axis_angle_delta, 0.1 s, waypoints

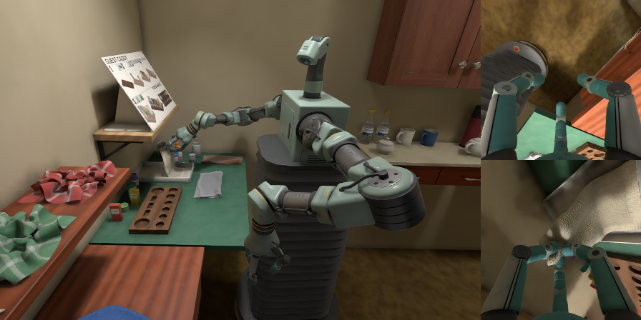R 623 -344 960, 74 -5 -67, -28 89 -37, 6, tips 0 -12 144, 5 7 142, -12 5 145. L 245 416 905, 0 0 -100, 50 87 0, 60, tips 0 38 146, 33 -19 146, -33 -19 146. Base. Camera 357 964 1511, -7 -90 -43, -100 7 4

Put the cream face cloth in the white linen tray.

right position: 1.6 -0.2 -1.6; rotation: -0.34 0.94 0.09 0.8; gripper: 0.9; thumb: 0.0 1.9 -1.1; index: -1.5 -1.2 -1.3; middle: 2.7 -1.3 -1.9
left position: 0.0 0.0 0.0; rotation: 0.16 -0.62 -0.77 0.5; gripper: 6.0; thumb: 0.0 0.0 0.0; index: 0.0 0.0 0.0; middle: 0.0 0.0 0.0
base: 0.0 0.0 0.0
